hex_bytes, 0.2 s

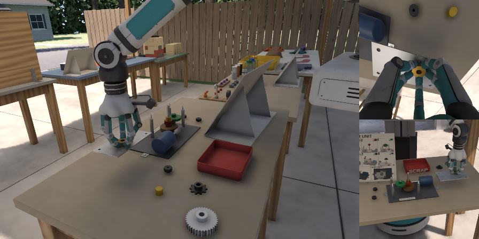R -180 327 658, 0 100 0, -89 1 -46, 25, tips 0 -21 146, 19 -6 146, 12 17 146, -11 16 147, -20 -7 146. Camera 438, -1 37 93, 100 3 0

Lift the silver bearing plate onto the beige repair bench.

8B08E9997800800800F088008008008008008008008008008008008007FF810800
